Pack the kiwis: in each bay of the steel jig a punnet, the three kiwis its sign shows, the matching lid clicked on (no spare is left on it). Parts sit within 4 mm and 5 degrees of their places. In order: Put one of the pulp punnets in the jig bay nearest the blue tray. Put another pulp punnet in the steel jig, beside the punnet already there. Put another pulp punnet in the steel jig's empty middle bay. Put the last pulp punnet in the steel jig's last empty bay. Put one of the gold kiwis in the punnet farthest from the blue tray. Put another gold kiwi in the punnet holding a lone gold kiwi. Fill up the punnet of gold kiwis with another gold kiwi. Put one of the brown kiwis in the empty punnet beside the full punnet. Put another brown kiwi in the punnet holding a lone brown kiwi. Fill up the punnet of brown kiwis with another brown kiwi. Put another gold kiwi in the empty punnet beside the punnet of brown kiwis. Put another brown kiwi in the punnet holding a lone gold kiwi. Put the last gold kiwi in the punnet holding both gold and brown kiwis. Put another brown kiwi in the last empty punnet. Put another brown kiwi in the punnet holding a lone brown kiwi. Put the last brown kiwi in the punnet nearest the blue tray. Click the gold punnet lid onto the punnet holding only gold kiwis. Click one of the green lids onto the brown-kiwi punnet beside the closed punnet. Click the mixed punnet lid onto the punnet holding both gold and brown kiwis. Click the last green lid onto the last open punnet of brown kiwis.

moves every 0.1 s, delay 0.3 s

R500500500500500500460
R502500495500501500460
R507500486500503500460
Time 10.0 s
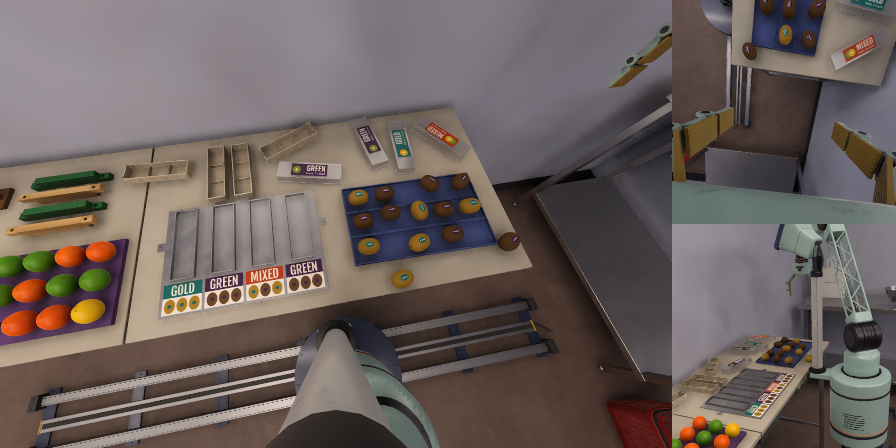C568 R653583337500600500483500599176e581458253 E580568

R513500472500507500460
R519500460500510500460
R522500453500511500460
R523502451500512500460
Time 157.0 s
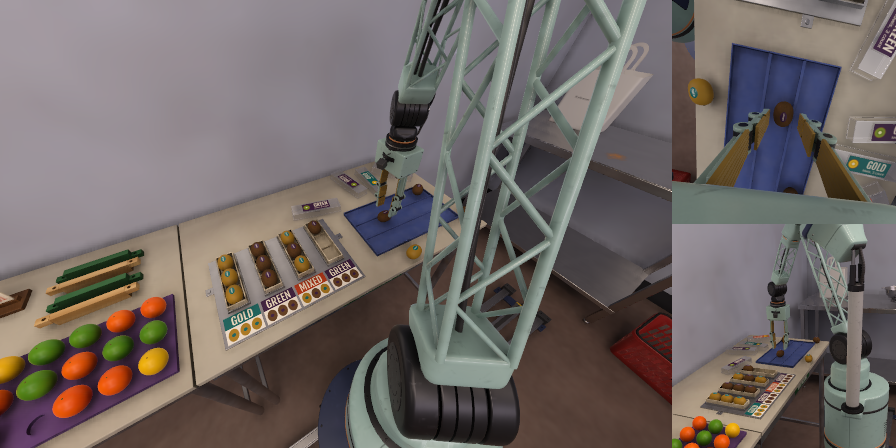C546 R549640406500600500448500585057e545456339 E470546

R500504500
hold
R500500500
R500500500500500500482
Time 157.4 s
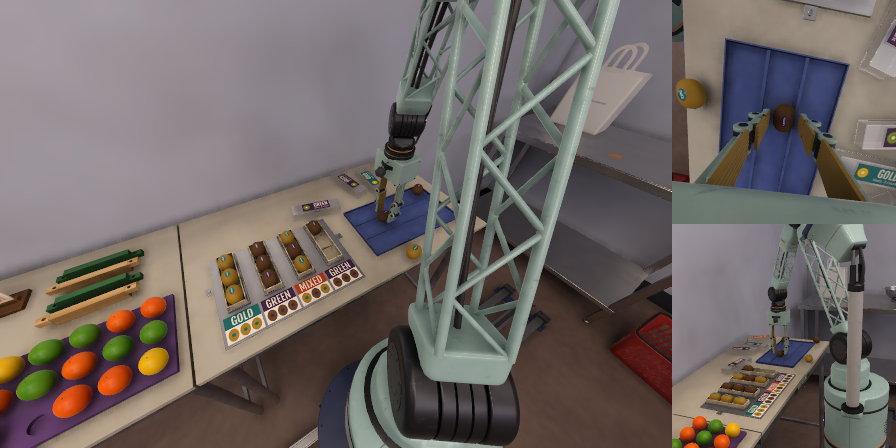C546 R549646406499600500449500586057e546460346 E470546

R500500500
hold
hold
hold
hold
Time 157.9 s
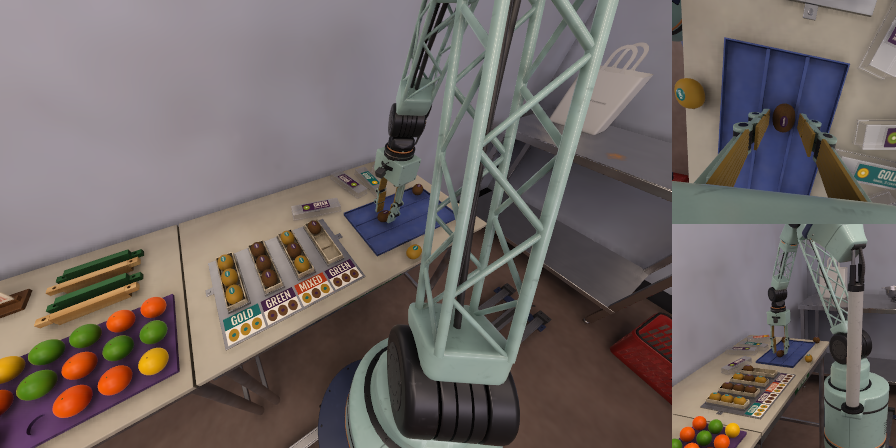C546 R549646406500600500449500586056e546460346 E470546

hold
R500500500500500500496
hold
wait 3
R500491500
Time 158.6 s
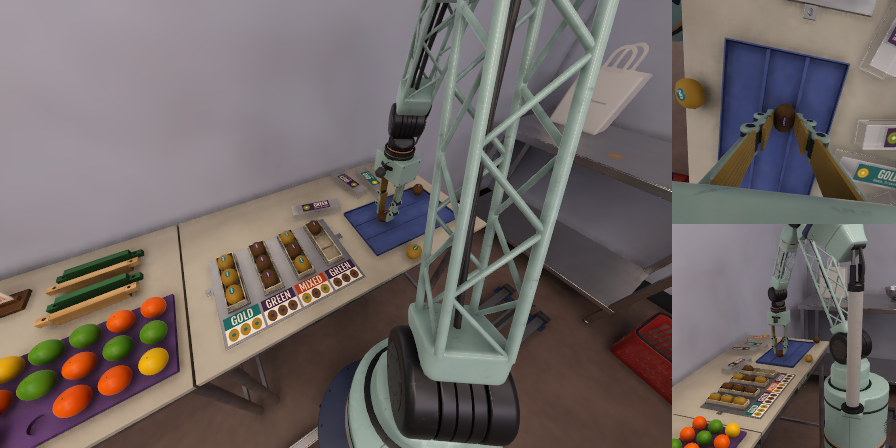C546 R549646406500600500449500586041e546460346 E470546

R499480500500499499500
R495469497500496499500
R489466495500492500500
R483474491500487500500
R478486489499484500500
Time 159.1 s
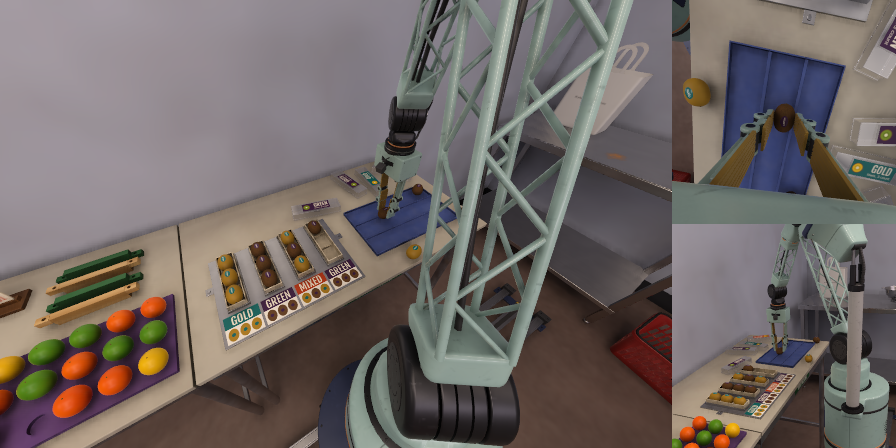C546 R549640406500600500447500585041e545458342 E470546

R476494488499483501500
R476496489499483501500
R476498489499483501500
R476500488499483501500
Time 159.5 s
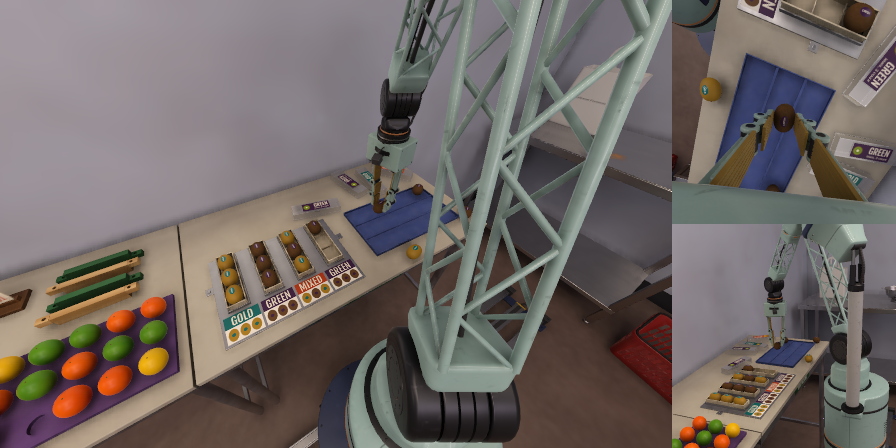C546 R541630402501600501431500572041e541452331 E470546

R476499488499482501500
R476499489499482502500
R477500488499483502500
R477500488500483502500
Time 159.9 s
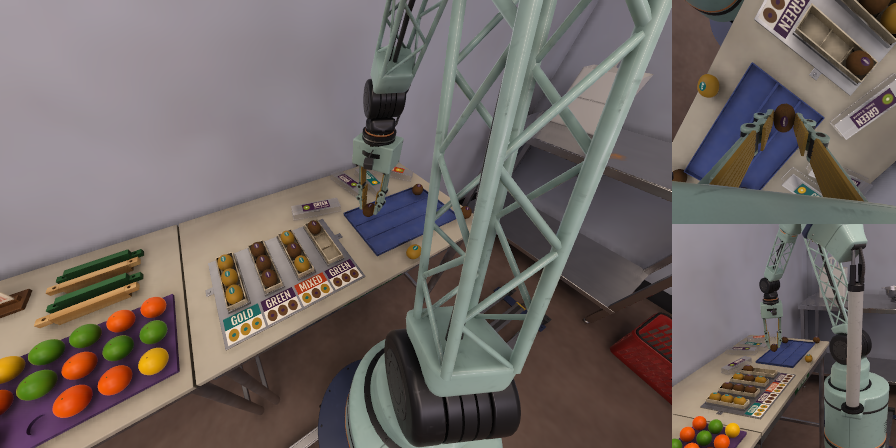C546 R530630396502600500414501552041e536450327 E470546

R476500488500483501500
R476500488499483501500
R477500489499482501500
R477500488499482501500
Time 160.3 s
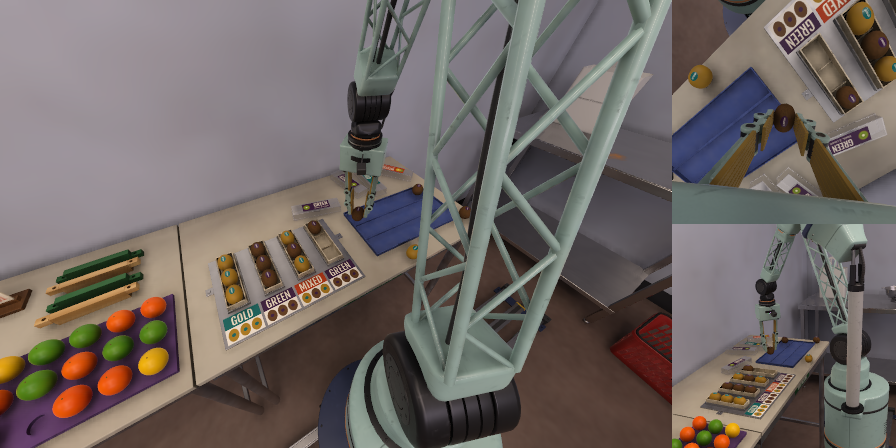C546 R520629391501600501404501526041e531449323 E470546

R476500488499483501500
R476501488499483501500
R477501489499483502500
R476502489500483502500
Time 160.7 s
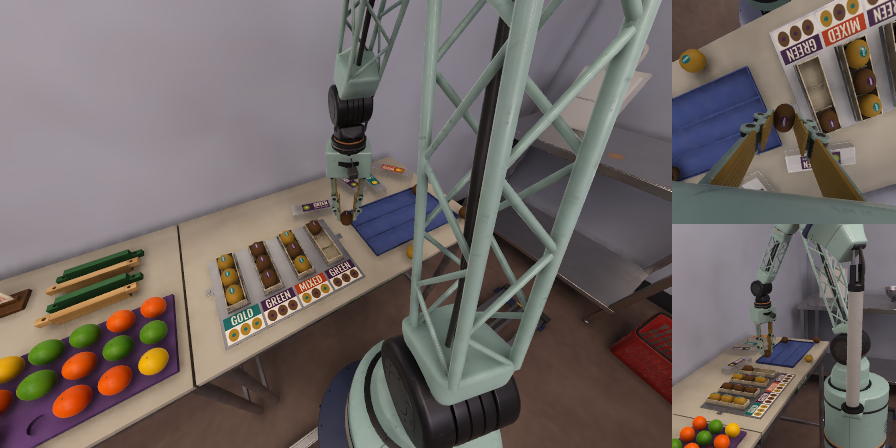C546 R509630386501600501400501499041e526448320 E470546

R476504489500483502500
R477507488499483501500
R479510489499485501500
R482512491499487501500
